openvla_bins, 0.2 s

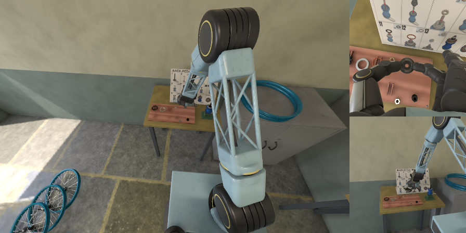R 73 -121 1062, -2 1 100, 100 -1 2, 26, tips 0 -27 158, 30 95 176, 0 22 161, -30 101 174. Camera 867, 0 -61 -79

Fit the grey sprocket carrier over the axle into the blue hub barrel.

145 116 98 128 128 128 19 128 128 128 128 128 128 128 128 128 128 125 129
